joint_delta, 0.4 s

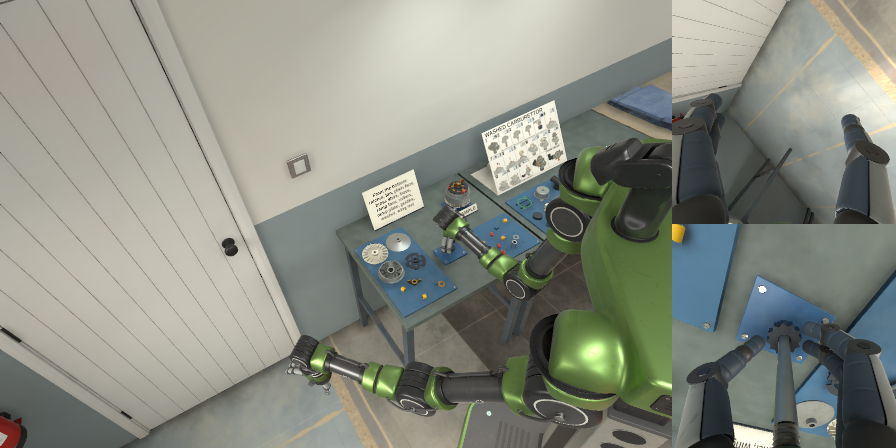R joints 30 7 94 -36 -84 -116, 442 -501 869, 0 1 -100, 11 99 1, 41, tips 0 -30 145, 12 28 146, -12 28 146. L joints 0 38 50 0 -99 0, 727 220 879, 48 0 -88, -88 0 -48, 126, tips 0 75 145, 12 -74 147, -12 -74 147. Torso joints 693. Base. Camera 211 614 2184, 40 -58 -71, -89 -43 -15

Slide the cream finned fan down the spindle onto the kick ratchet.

R500502525501478484504t500499500i500503500m500503500 B500500500
